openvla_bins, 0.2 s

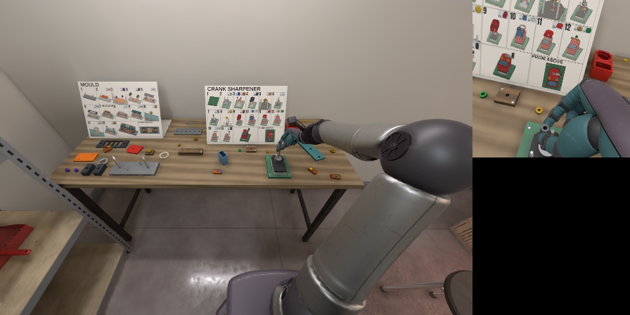R 194 -49 786, -47 58 66, 14 -70 71, 2, tips 15 34 124, 16 57 125, 7 44 66, -10 42 59, -21 41 53. Base. Head 0 45. Camera 1417, 0 -71 -71

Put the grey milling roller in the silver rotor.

128 128 128 128 128 128 0 128 128 128 128 128 128 128 128 128 128 128 128 128 128 128 128 128 128 128 128
